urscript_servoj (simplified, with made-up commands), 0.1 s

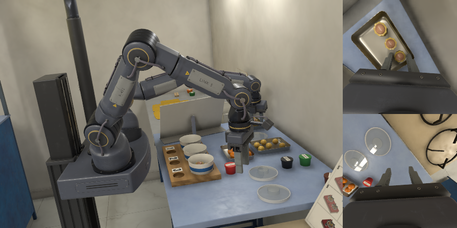R joints 12 32 2 90 -25 57 33, 502 -318 991, 1 0 -100, -50 -86 -1, 49. L joints 5 78 -29 25 -2 65 49, 714 363 883, 12 21 -97, 85 -53 0, 38. Torso joints 576. Base. Camera 329 -1271 1472, -3 96 -29, 99 0 -11
right: servoj([0.2083, 0.5579, 0.0391, 1.5631, -0.4324, 0.9941, 0.5825])
right: rq_move(141)
left: servoj([0.0839, 1.3613, -0.5136, 0.4406, -0.0290, 1.1391, 0.8571])
left: rq_move(168)
set_torso([0.576])
set_base([0.000, 0.000, 0.0000])

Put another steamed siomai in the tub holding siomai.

left: rq_move(192)
set_base([0.000, 0.000, -0.0002])
